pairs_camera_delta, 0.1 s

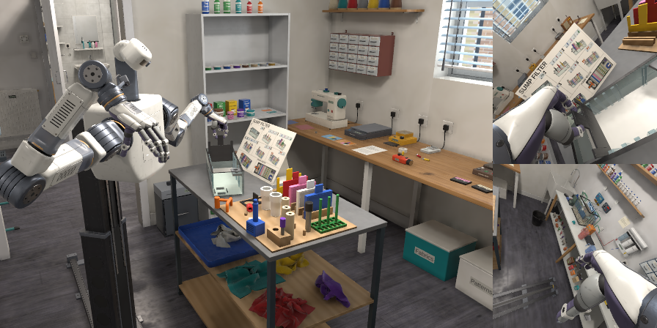R -260 -25 1133, 1 95 33, 97 8 -25, 96, tips 15 -12 123, 21 106 124, 4 106 125, -13 107 122, -28 104 102. L -142 -151 2431, 1 94 33, -99 6 -15, 16, tips 14 -26 124, 15 -68 125, 6 -45 63, -10 -43 56, -22 -42 51. Base. Camera 869, -1 -95 -33

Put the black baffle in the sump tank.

R: position x=+0 y=+0 z=+0 | L: position x=+0 y=+23 z=+8 rotation rx=+0.1 ry=+0.0 rz=-0.1 grip=-15 thumb thumb_x=+2 thumb_y=-11 thumb_z=-3 index index_x=+2 index_y=+11 index_z=-3 middle middle_x=+0 middle_y=+0 middle_z=+0 ring ring_x=+0 ring_y=+1 ring_z=+0 little little_x=+0 little_y=+0 little_z=+0 | base forward=+0 left=+0 turn_left=+0.0
